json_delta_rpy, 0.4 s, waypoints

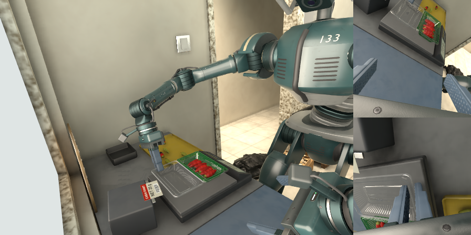R 557 -217 65, 1 36 -93, -1 -93 -36, 11. L 485 147 131, -5 -85 -52, -94 -14 32, 110. Base. Camera 780 341 438, -47 -82 -32, -84 52 -12

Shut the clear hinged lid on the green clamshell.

{"right": {"position": {"x": -0.4, "y": 0.1, "z": 5.0}, "rotation": {"roll": -0.2, "pitch": -4.4, "yaw": 0.0}, "grip": 0.07}, "left": {"position": {"x": -0.1, "y": 0.0, "z": -0.2}}}
